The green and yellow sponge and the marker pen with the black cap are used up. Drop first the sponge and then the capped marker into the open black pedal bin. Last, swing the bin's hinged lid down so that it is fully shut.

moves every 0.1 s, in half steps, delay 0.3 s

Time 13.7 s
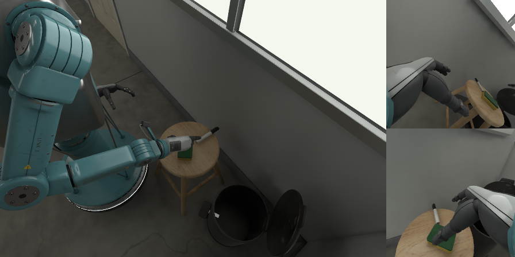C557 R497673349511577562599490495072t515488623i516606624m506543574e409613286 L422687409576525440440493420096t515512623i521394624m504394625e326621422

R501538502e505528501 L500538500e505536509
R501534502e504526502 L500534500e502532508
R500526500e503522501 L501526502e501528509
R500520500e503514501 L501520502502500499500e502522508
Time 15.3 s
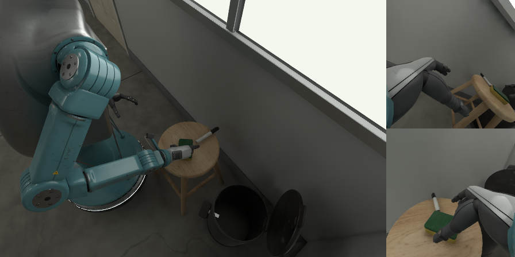C557 R497694351511577563599490495065t515492624i516602625m506543574e413626288 L422703410577525441440494420096t515512623i521394624m504394625e328636426

R499530503t500508501i500493501m500500499
R501522502t500516501i500485501m500500497
R500512500t500497499i500503499m500500501
R500504500m500500502
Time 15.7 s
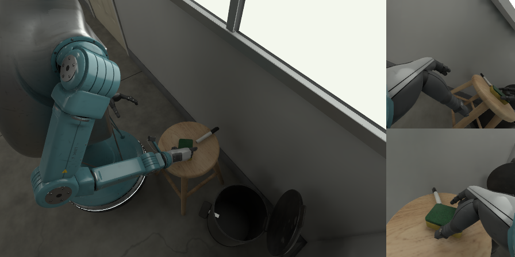C557 R497702353512577563599489494057t515498625i516595626m506543574e415631291 L422703410577525441440494420096t515512623i521394624m504394625e328636426

Rm500500502
hold
Rt500503500i500497500
R500502500t500509500i500491500
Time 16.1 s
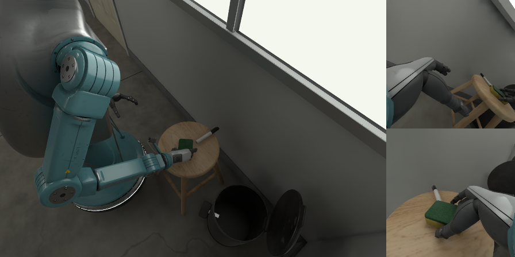C557 R497705353512577563599489494057t515498625i516596626m506543574e417632291 L422703410577525441440494420096t515512623i521394624m504394625e328636426

R500504500t500513500i500487500
Rt500512500i500488500
R500504500t500511500i500489500
R500504500t500504500i500496500m500500499
R500502500t500506500i500493500m500500497
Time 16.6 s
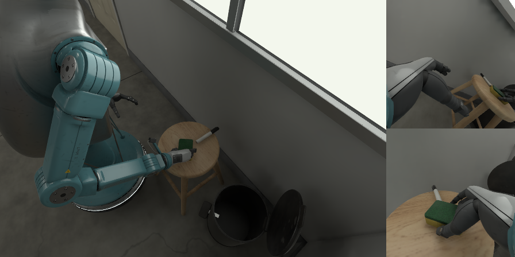C557 R497705353512577563599489494043t515507624i516586625m506543574e417632291 L422703410577525441440494420096t515512623i521394624m504394625e328636426

R502484499t500506500m500500497
R508462493i500493500m500500497
R521446481500502500500t500507499i500494499m500500497
R533442466501506502500t500507499i500494499m500500497
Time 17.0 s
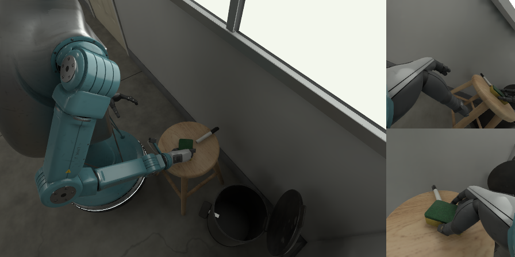C557 R497705353512577563599489494036t516511625i515581625m506544572e417632291 L422703410577525441440494420096t515512623i521394624m504394625e328636426

R551454449502514503500t500507499i500493499m500500497
R563472437503520505500t500507500m500500497
R571490432503522505500i501493500m500500497
R572504429501524506500t500507500m500501498
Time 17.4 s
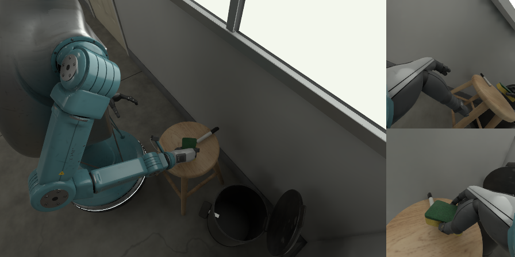C557 R502694347513577563599491491031t515514624i515578625m506544569e415629288 L422703410577525441440494420096t515512623i521394624m504394625e328636426

R572516429501524506500
R570524430504524507500t500505499i500495499
R571530432503524505500t500504500i500496500m500500502
R570534433501524506500t500503500i500497500m500499503
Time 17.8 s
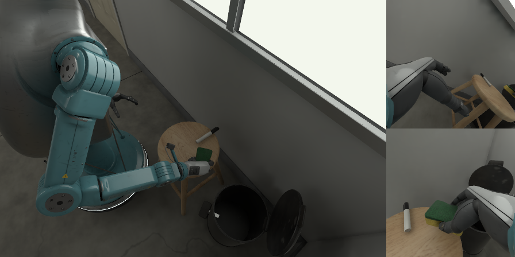C557 R517693333520576562597495475029t515516625i515576625m506544565e421630286 L422703410577525441440494420096t515512623i521394624m504394625e328636426

R566538435501524506500t500503500m500499503
R565542436501524506500t500503500i500497500m500500503
R563548437501522506500m500500503
R563550437502522508500
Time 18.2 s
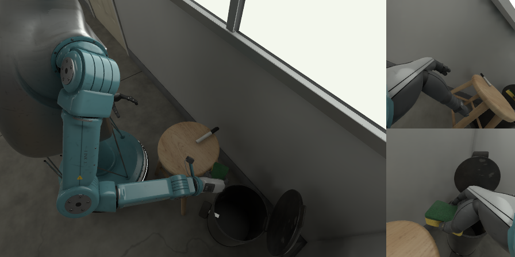C557 R531698320526576560592500460030t515516625i515577626m506544567e431634285 L422703410577525441440494420096t515512623i521394624m504394625e328636426

R560554441502524508500t500503499m500500502
R556556446501522506500
R546556456501518506500
R539550463500514504500m500500501
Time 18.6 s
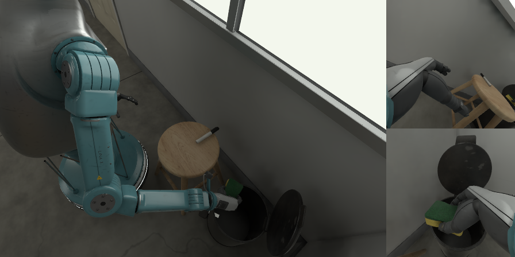C557 R546709304532576557583507444031t515515625i515578626m506544571e445637286 L422703410577525441440494420096t515512623i521394624m504394625e328636426

R529542474501510502500i500497499
R521530476
R511518479498502501500
R505508488t500508500i501492500m500500499
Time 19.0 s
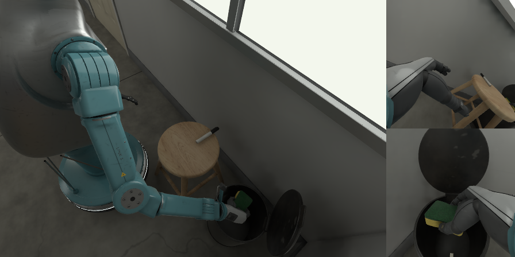C557 R556720296536576554575510435032t515514624i515578626m506544572e462637288 L422703410577525441440494420096t515512623i521394624m504394625e328636426

Rt500509499i501491499m500500497
Ri501491499
Rt501506499i501494499m500500497
Rt501504500i501496500m500500497
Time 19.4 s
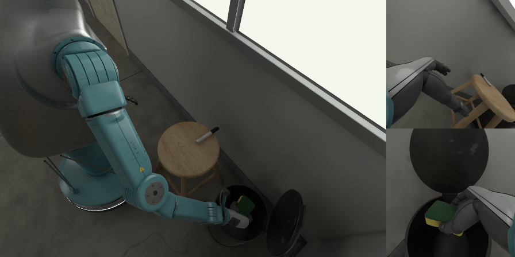C557 R558724293537576553574510433030t515515624i515577626m506544572e474633287 L422703410577525441440494420096t515512623i521394624m504394625e328636426

Rt500503500i500497500m500500499
Rt500502500i500498500m500500501
Rm500500502
Rt500501500i500499500m500500502
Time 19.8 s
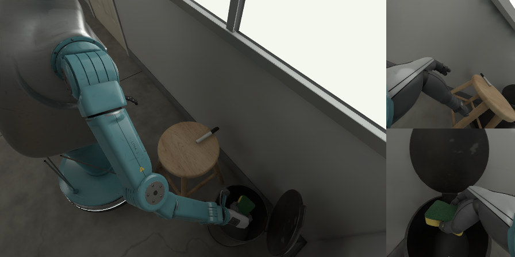C557 R558724293537576553574510434028t515516624i515576625m506544568e474633287 L422703410577525441440494420096t515512623i521394624m504394625e328636426

Rt500493501i500507501m500500503
Rt500484500i500516500m500500504
Rt500484500i500517500m500500504
Rt500488499i500512499
hold
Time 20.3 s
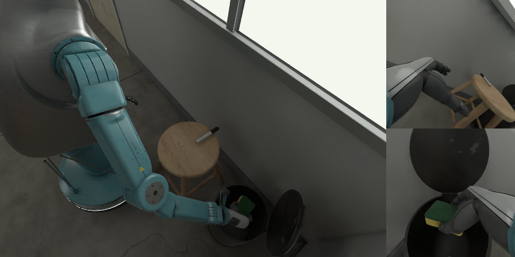C557 R558724293537576553574510434035t515512625i515581626m506544570e474633287 L422703410577525441440494420096t515512623i521394624m504394625e328636426

hold
hold
hold
hold
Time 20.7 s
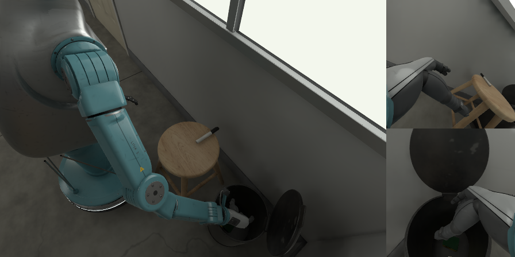C557 R558724293537576553574510434059t515496624i515597626m506544574e474633287 L422703410577525441440494420096t515512623i521394624m504394625e328636426

hold
hold
Re491508505
hold
hold
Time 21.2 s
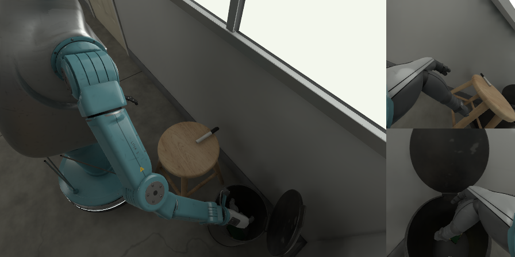C557 R558724293537576553574510434060t515496624i515598625m506544574e474633287 L422703410577525441440494420096t515512623i521394624m504394625e328636426

Re493506504
hold
hold
hold
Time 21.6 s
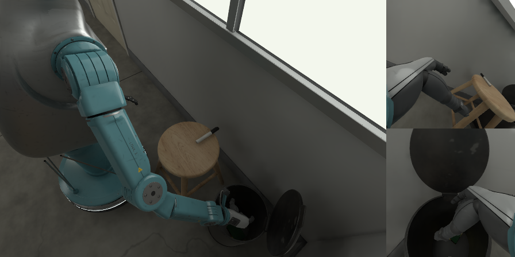C557 R558724293537576553574510434060t515496624i515598625m506544574e473634288 L422703410577525441440494420096t515512623i521394624m504394625e328636426

R499498503t500502500
R493488516t500507500i500494500
R483474534t500512500i500489500e442514492
R472458551t500513500i500489500e420518494
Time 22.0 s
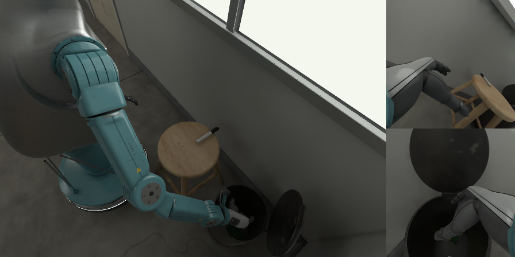C557 R558724293537576553574511434060t515496624i515598625m506544574e472634288 L422703410577525441440494420096t515512623i521394624m504394625e328636426

R467448566499504498500t500513500i500489500e408524506
R460446575498506497500t500501500i500499500e406530525
R457448581497506495500t501510499i501490499m500500499
R455448585498506497500t500501500i500498500m500500501
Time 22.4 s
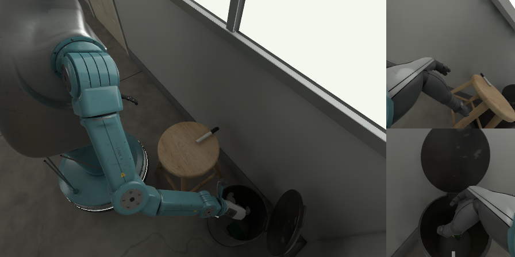C557 R554717301537576553574511433041t515509624i515586626m506544574e461637288 L422703410577525441440494420096t515512623i521394624m504394625e328636426

R456452587498508497500t500503500i500495500m500500501e430524555
R456454587496508498500t500510499i501488499m500500499e446514542
R455456589498506497500t502526495i503473494m500500497e460506526
R455458589498506497500t500503500i500498500m500500499e469502518
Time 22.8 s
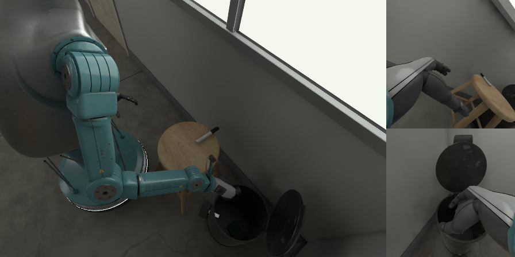C557 R545706318541577549570508429031t515515624i515579625m506544574e442644296 L422703410577525441440494420096t515512623i521394624m504394625e328636426

R455460589498506497500t500490502i499512502m500500501e481502516
R454464592498506497500t499485502e492504514
R453470593498508497500e502508515
R456474594498508497500e515510517
